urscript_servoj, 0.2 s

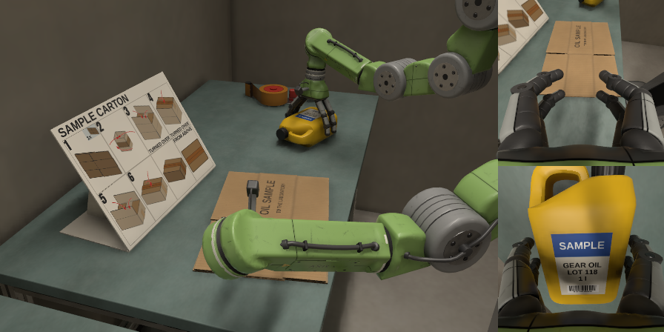R joints 48 15 43 44 53 -130 34, 438 -556 46, 5 9 -99, 84 -55 0, 126, tips 19 -78 145, 18 77 145, -18 77 145, -18 -78 145. L joints 21 4 45 54 124 -153 63, 515 157 131, 0 -84 -54, -100 0 0, 52, tips 18 34 146, 18 -34 147, -18 -34 147, -18 34 147. Torso joints 663. Base. Camera 431 861 651, 13 -87 -47, -99 -14 -1
servoj([0.8373, 0.2625, 0.7519, 0.7662, 0.9234, -2.2713, 0.5865]) # right
rq_move(0) # right
set_thumb([0.019, -0.078, 0.145]) # right
set_index([0.018, 0.077, 0.145]) # right
set_middle([-0.018, 0.077, 0.145]) # right
set_ring([-0.018, -0.078, 0.145]) # right
servoj([0.3751, 0.0616, 0.7886, 0.9364, 2.1596, -2.6710, 1.1032]) # left
rq_move(149) # left
set_thumb([0.018, 0.034, 0.146]) # left
set_index([0.018, -0.034, 0.147]) # left
set_middle([-0.018, -0.034, 0.147]) # left
set_ring([-0.018, 0.034, 0.147]) # left
set_torso([0.663])
set_base([0.000, 0.000, 0.0000])

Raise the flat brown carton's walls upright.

servoj([0.8351, 0.2400, 0.8964, 0.7231, 1.0216, -2.4107, 0.6930]) # right
set_thumb([0.019, -0.077, 0.145]) # right
set_index([0.018, 0.078, 0.145]) # right
set_middle([-0.018, 0.078, 0.144]) # right
servoj([0.3683, 0.0560, 0.7803, 0.9486, 2.1453, -2.6543, 1.0911]) # left
rq_move(148) # left
set_index([0.018, -0.035, 0.147]) # left
set_middle([-0.018, -0.035, 0.147]) # left
set_ring([-0.018, 0.035, 0.147]) # left
set_base([0.000, 0.000, 0.0002])
